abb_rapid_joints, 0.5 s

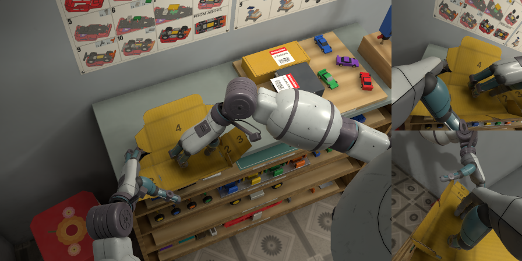R joints 74 25 -59 101 71 -70 -42, 647 93 823, 15 3 -99, -14 99 1, 56, tips 22 20 153, 30 96 154, 6 96 154. L joints 19 21 6 122 50 -61 39, 616 200 826, 17 -76 -62, -97 -24 4, 119, tips 22 33 141, 28 -149 140, 6 -149 141. Torso joints 444. Base. Camera 62 267 1863, 53 -16 -83, -28 -96 0
T_ROB_R: MoveAbsJ [73.8,25.0,-58.6,100.5,70.8,-69.8,-42.0], vmax, fine, tool0;
T_ROB_R: g_MoveTo 55.7;
T_ROB_R: Set_thumb [21.6,19.7,153.5];
T_ROB_R: Set_index [30.0,95.8,154.4];
T_ROB_R: Set_middle [6.1,95.9,154.5];
T_ROB_L: MoveAbsJ [19.3,21.4,5.9,121.8,49.6,-60.9,38.7], vmax, fine, tool0;
T_ROB_L: g_MoveTo 119.0;
T_ROB_L: Set_thumb [21.8,33.1,140.6];
T_ROB_L: Set_index [28.4,-149.3,140.1];
T_ROB_L: Set_middle [5.6,-149.1,140.9];
Set_torso [444.5];
Set_base [0.0,0.0,0.0];

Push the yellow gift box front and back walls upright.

T_ROB_R: MoveAbsJ [73.2,25.0,-58.7,100.0,70.8,-69.2,-42.6], vmax, fine, tool0;
T_ROB_R: g_MoveTo 58.1;
T_ROB_R: Set_thumb [24.2,19.9,153.1];
T_ROB_R: Set_index [30.0,100.7,155.4];
T_ROB_L: MoveAbsJ [19.8,20.9,5.0,121.9,48.5,-61.1,39.1], vmax, fine, tool0;
T_ROB_L: Set_thumb [21.7,30.1,142.4];
T_ROB_L: Set_index [29.8,-144.9,142.1];
T_ROB_L: Set_middle [5.6,-148.0,141.9];
Set_base [0.0,-0.2,0.0];
